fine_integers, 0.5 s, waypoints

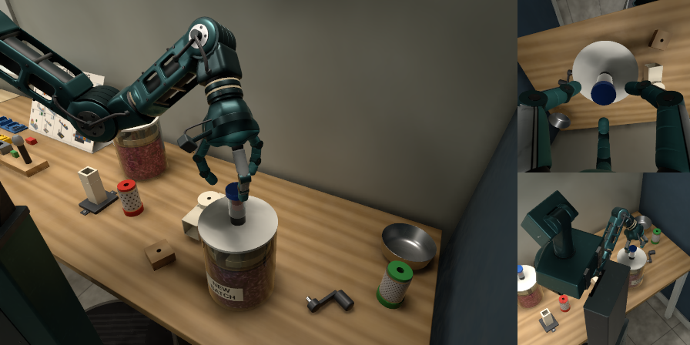R -52 -509 311, -1 -5 -100, 95 30 -3, 73, tips 0 -46 152, 38 22 152, -38 22 152. Base. Camera -533 -532 671, 81 -3 -58, -4 -100 0
-5158,-50861,31119,18534,25157,-709,7309,0,-4623,15194,3822,2206,15183,-3826,2209,15205,0,0,0

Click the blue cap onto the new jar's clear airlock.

-4133,-46858,36479,18529,25162,-697,13973,0,-8111,15311,6948,3988,15261,-6981,4028,15280,-20,0,1
